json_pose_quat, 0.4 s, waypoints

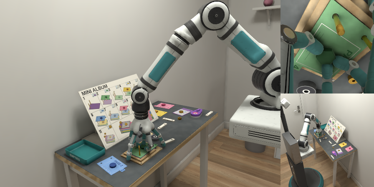R 502 306 819, 1 0 -100, 91 -41 1, 22, tips 0 -23 132, 89 -29 145, 10 14 132, -10 13 132, -90 -29 145. Base. Camera -28 1002 1339, 58 -76 -29, -81 -58 -7
{"arm": {"position": [0.502, 0.306, 0.819], "rotation": [0.002, 0.838, 0.545, 0.006], "gripper": 0.022, "thumb": [0.000, -0.023, 0.132], "index": [0.089, -0.029, 0.145], "middle": [0.010, 0.014, 0.132], "ring": [-0.010, 0.013, 0.132], "little": [-0.090, -0.029, 0.145]}, "base": [0.000, 0.000, 0.000]}

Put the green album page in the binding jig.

{"arm": {"position": [0.502, 0.306, 0.816], "gripper": 0.007, "thumb": [0.000, -0.019, 0.130], "middle": [0.008, 0.011, 0.130], "ring": [-0.008, 0.012, 0.131]}}
